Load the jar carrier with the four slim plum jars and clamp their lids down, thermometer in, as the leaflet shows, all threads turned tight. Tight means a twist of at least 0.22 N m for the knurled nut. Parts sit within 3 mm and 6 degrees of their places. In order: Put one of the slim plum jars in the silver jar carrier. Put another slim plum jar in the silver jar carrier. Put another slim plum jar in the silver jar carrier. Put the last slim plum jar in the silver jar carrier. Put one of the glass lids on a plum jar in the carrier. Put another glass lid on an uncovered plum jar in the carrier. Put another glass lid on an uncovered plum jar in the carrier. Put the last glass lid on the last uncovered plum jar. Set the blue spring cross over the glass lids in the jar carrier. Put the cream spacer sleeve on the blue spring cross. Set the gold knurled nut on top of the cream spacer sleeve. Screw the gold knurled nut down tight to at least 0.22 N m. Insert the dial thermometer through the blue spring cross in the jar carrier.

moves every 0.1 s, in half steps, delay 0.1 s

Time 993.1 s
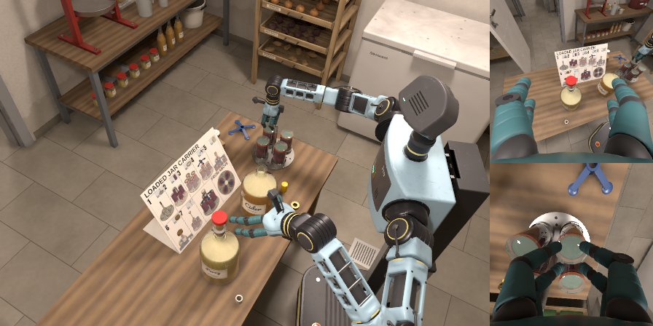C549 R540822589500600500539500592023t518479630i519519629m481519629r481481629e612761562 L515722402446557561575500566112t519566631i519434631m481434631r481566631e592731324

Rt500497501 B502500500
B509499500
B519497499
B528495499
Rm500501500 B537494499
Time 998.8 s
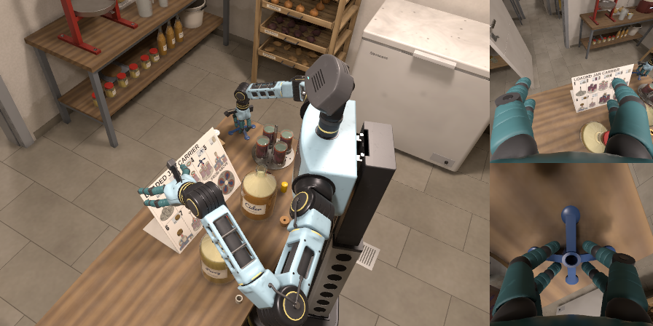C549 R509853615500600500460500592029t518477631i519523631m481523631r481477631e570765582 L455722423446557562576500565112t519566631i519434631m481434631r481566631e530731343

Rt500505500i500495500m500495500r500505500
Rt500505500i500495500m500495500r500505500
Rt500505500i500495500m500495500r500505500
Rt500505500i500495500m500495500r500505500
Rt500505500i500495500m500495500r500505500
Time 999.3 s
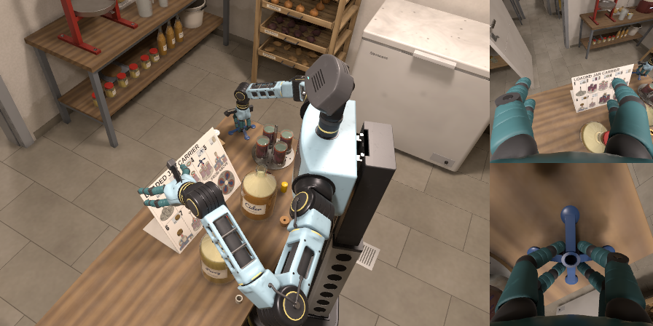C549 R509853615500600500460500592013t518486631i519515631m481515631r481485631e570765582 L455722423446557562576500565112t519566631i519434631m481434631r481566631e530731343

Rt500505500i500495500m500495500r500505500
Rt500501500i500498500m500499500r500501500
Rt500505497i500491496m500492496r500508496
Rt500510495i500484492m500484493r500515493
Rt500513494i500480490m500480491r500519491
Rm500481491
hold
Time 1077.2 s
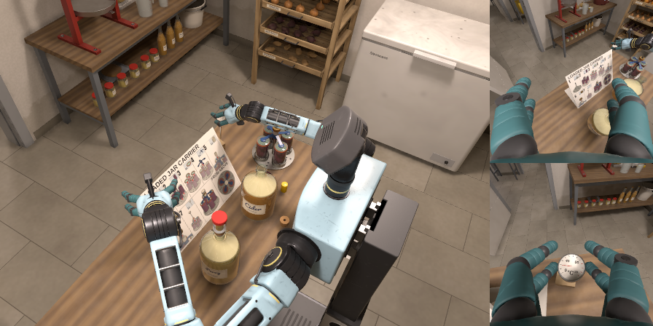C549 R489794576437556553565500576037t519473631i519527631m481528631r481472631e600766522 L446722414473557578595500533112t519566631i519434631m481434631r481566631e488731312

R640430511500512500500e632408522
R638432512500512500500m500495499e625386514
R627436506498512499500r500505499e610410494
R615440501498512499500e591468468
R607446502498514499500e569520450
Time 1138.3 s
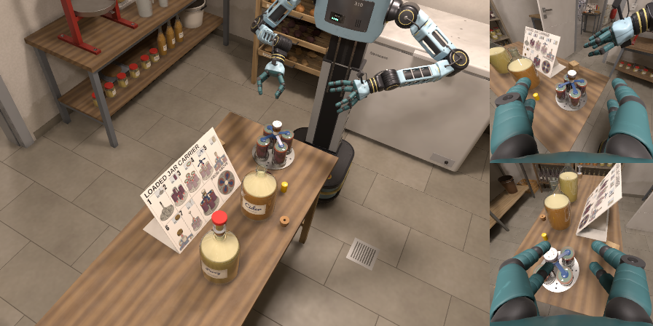C549 R535780595476557422404500530057t518463631i519537631m481537631r481463631e531772709 L603772580407537492492500600112t519566631i519434631m481434631r481566631e726747611

R499496504
hold
hold
hold
hold
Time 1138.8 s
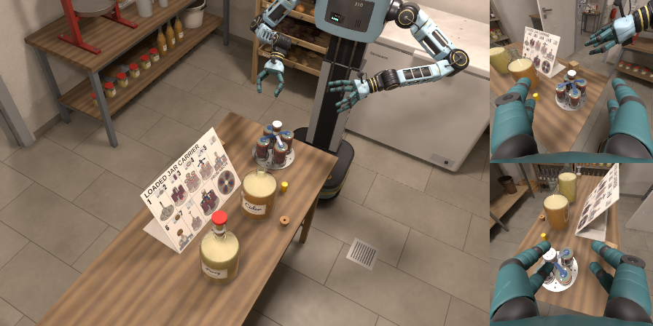C549 R535779595476557422405500530057t518463631i519537631m481537631r481463631e531772709 L603772580407537492492500600112t519566631i519434631m481434631r481566631e726747611

hold
L500500503
hold
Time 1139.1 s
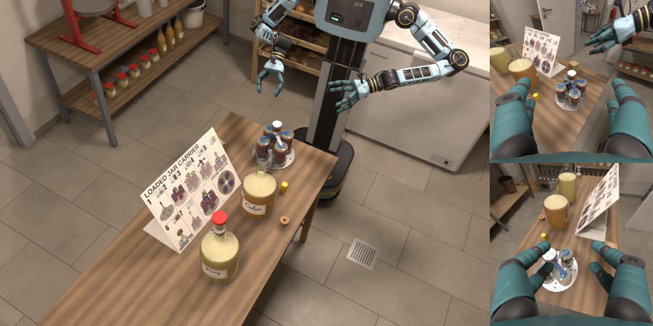C549 R535779595476557422405500530057t518463631i519537631m481537631r481463631e531772709 L603772580407537492492500600112t519566631i519434631m481434631r481566631e726747611

hold
hold
hold
hold
hold
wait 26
done
